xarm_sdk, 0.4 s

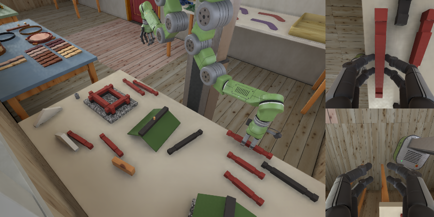R 68 -496 110, 0 0 -100, -34 94 0, 33, tips 19 -25 146, 18 24 146, -18 24 147, -18 -24 147. L 65 567 39, 0 0 -100, 94 33 0, 16, tips 18 16 147, 18 -16 147, -18 -16 146, -18 16 146. Base. Camera 670 801 756, -36 -62 -70, -87 49 0
right.set_servo_cartesian([68.4, -496.4, 109.8, -179.8, 0.1, -159.9])
right.set_gripper_position(222)
right.move_thumb(18.9, -24.6, 146.1)
right.move_index(18.4, 24.3, 146.5)
right.move_middle(-18.4, 24.3, 146.7)
right.move_ring(-18.4, -24.3, 146.6)
left.set_servo_cartesian([64.8, 566.8, 38.9, -179.9, 0.0, 109.6])
left.set_gripper_position(110)
left.move_thumb(18.4, 16.1, 146.5)
left.move_index(18.4, -16.2, 146.7)
left.move_middle(-18.4, -16.2, 146.5)
left.move_ring(-18.4, 16.3, 146.3)
base.move(0.0, 0.0, 0.0)

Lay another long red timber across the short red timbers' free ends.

right.set_servo_cartesian([68.6, -496.9, 109.5, -179.9, 0.0, -159.9])
right.move_thumb(18.9, -24.7, 146.1)
right.move_index(18.4, 24.2, 146.4)
right.move_middle(-18.4, 24.4, 146.6)
right.move_ring(-18.4, -24.1, 146.5)
left.set_servo_cartesian([148.1, 549.2, 114.4, -179.8, 0.0, 109.5])
left.set_gripper_position(9)
left.move_thumb(18.4, 3.4, 140.7)
left.move_index(18.4, 3.1, 137.9)
left.move_middle(-18.4, 1.8, 138.7)
left.move_ring(-18.4, -1.6, 138.6)
base.move(0.1, 0.1, 0.0)
